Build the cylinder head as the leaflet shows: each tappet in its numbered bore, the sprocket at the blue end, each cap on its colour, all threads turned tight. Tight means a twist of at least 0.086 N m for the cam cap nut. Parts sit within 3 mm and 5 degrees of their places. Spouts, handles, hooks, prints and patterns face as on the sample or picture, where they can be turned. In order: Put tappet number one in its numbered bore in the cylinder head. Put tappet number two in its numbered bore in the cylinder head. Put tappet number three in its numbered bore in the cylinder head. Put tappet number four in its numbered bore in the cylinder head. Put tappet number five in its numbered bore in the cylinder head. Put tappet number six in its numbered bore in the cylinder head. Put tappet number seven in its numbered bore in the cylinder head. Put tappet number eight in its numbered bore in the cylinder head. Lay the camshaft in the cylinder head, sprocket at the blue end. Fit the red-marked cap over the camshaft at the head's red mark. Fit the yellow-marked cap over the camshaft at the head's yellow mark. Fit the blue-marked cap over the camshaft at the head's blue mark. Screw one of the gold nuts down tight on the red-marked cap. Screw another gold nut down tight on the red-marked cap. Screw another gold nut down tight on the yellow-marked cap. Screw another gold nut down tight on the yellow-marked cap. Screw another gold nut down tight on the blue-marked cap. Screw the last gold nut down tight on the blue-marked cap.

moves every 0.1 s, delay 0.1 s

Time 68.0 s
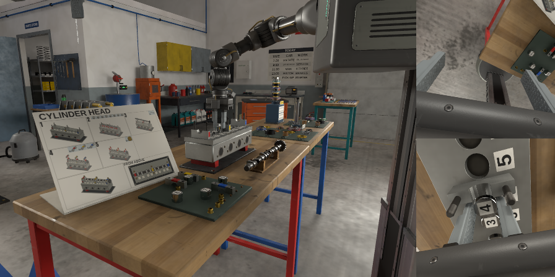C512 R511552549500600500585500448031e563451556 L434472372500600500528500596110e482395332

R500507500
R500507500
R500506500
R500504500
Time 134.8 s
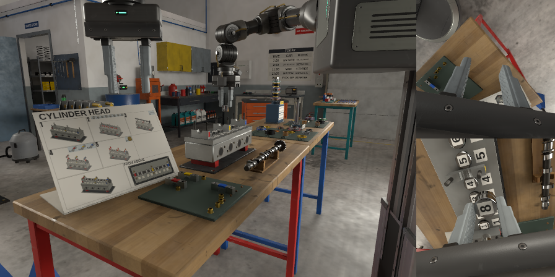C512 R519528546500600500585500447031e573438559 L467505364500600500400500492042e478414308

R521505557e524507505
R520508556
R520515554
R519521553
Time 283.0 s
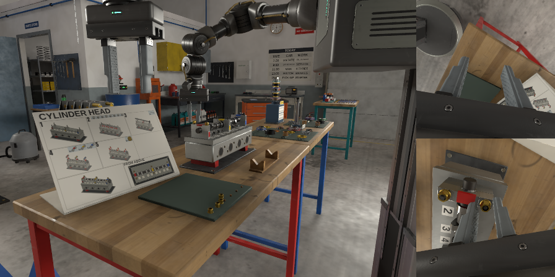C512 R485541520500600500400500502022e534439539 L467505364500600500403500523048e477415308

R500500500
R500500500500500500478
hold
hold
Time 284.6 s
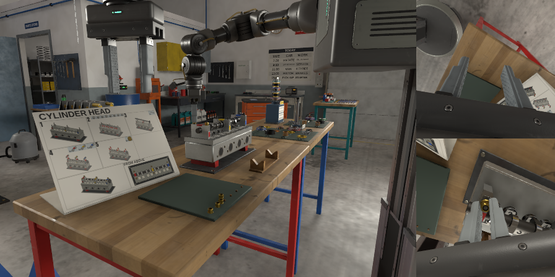C512 R485541520500600500504500600012e536447541 L467505364500600500403500523048e477415308

R500500500500567500500
R500500500500566500500e501501501
R499500500500567500500e500499500
R499500500500567500500
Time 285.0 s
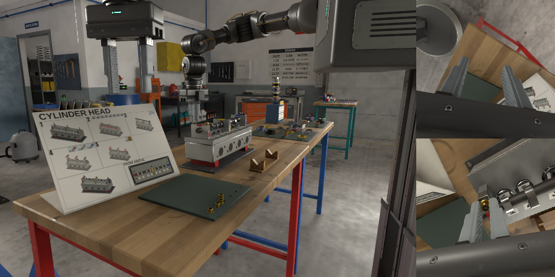C512 R485541520500600500579500561012e537449542 L467505364500600500403500523048e477415308

R499500500500566500500e499498500
R499500500500566500500
R499500500500566500500e499498500
R499500500500567500500e500500500
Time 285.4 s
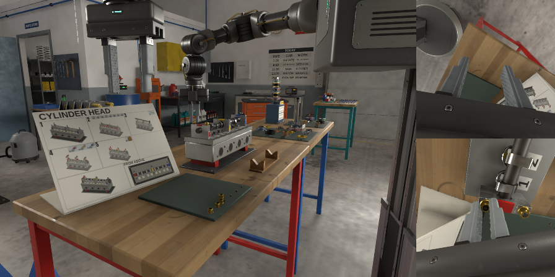C512 R485541520500600500598500479012e537448542 L467505364500600500403500523048e477415308

R499500500500566500500e499499500
R499500500500566500500e499498500
R499500500500567500500
R499500500500566500500e499499500
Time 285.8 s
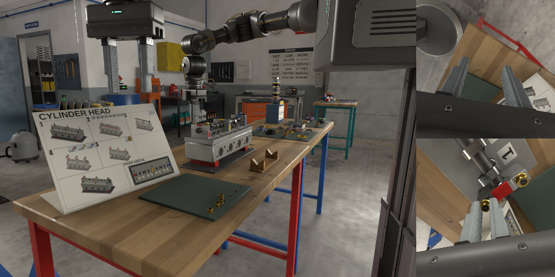C512 R485541520500600500547500412012e537448542 L467505364500600500403500523048e477415308

R499500500500567500500e499499500
R499500500500566500500
R499500500500552500500
R499500500500528500500
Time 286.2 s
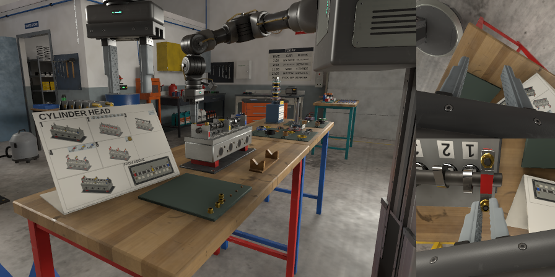C512 R485541520500600500463500407012e536449542 L467505364500600500403500523048e477415308

hold
hold
R499500500500500500510
hold
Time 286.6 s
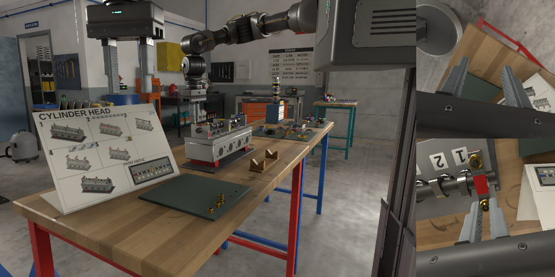C512 R485542520500600500450500414012e537450542 L467505364500600500403500523048e477415308

hold
hold
hold
R501500500500485500500e500496499
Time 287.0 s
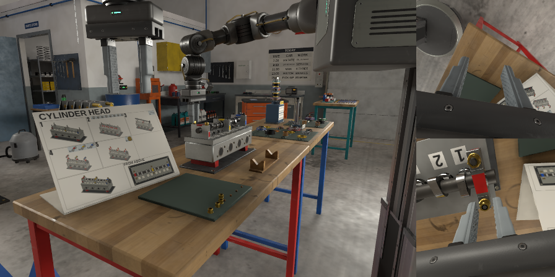C512 R485542520500600500450500414022e537450542 L467505364500600500403500523048e477415308

R501500500500461500500
R500500500500442500500e498490500
R500499499500434500500
R500499499500434500500e496487496
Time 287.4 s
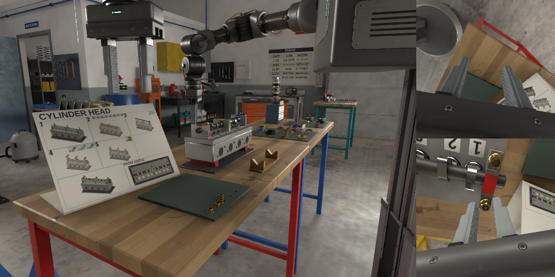C512 R485542520500600500499500400022e536448541 L467505364500600500403500523048e477415308

R500500500500434500500
R500500500500434500500
R501500500500434500500e498489498
R500499500500434500500
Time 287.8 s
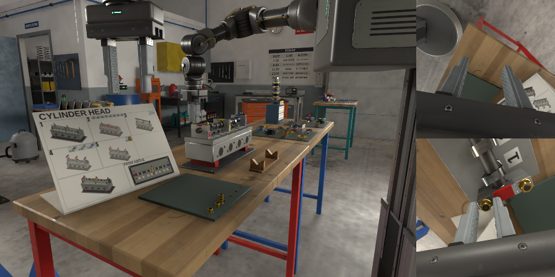C512 R485542520500600500576500435022e535444540 L467505364500600500403500523048e477415308

R500500500500433500500
R500501500500434500500
R500500500500433500500
R500499500500434500500e502499501
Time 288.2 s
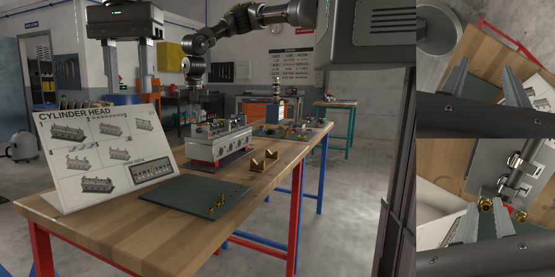C512 R485542520500600500599500517022e534440539 L467505364500600500403500523048e477415308

R501500500500434500500
R500500500500435500500e503503503
R500498501500434500500
R500500500500433500500e501503502
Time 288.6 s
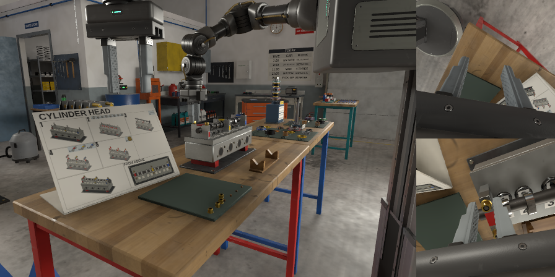C512 R485541520500600500551500586022e534439539 L467505364500600500403500523048e477415308

R500500500500434500500
R500500500500434500500e501501501
R500500500500434500500
R500500500500433500500e501502501
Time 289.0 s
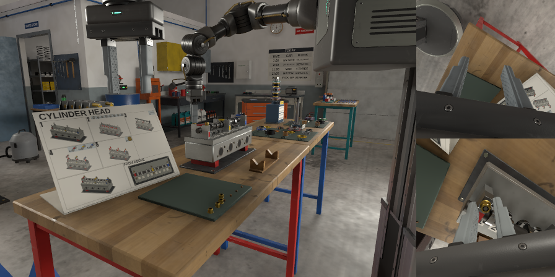C512 R485542520500600500467500594022e534439539 L467505364500600500403500523048e477415308

R500499500500434500500
R501500500500434500500e501501501
R500500500500434500500e501500501
R500500500500449500500
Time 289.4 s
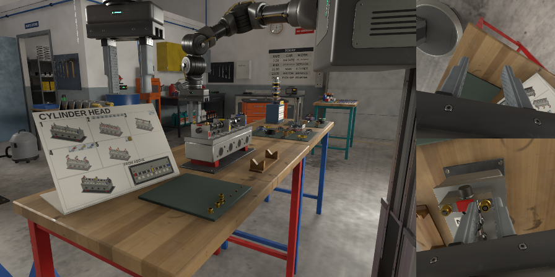C512 R485541520500600500406500535022e534439539 L467505364500600500403500523048e477415308

R500500500500473500500
hold
hold
R500500500500500500478
